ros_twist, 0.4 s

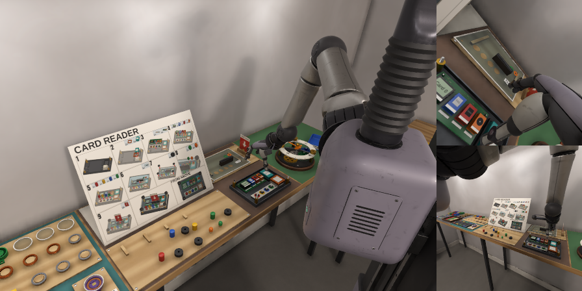R 305 -491 62, 0 1 -100, 87 -50 0, 81, tips 12 -11 103, 20 89 105, 5 88 105, -8 34 56. Base. Camera 170 487 724, 25 -82 -52, -94 -32 6

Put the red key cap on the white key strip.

twist: {linear: {x: 0.024, y: 0.075, z: 0.006}, angular: {x: 0.00, y: 0.00, z: 0.00}}
gripper: {position: 0.069}
thumb: {thumb_x: 0.000, thumb_y: 0.036, thumb_z: 0.002}
index: {index_x: 0.000, index_y: -0.026, index_z: 0.002}
middle: {middle_x: 0.001, middle_y: -0.028, middle_z: 0.001}
ring: {ring_x: 0.000, ring_y: 0.000, ring_z: 0.000}
cmd_vel: {linear: {x: 0.000, y: 0.000}, angular: {z: 0.000}}
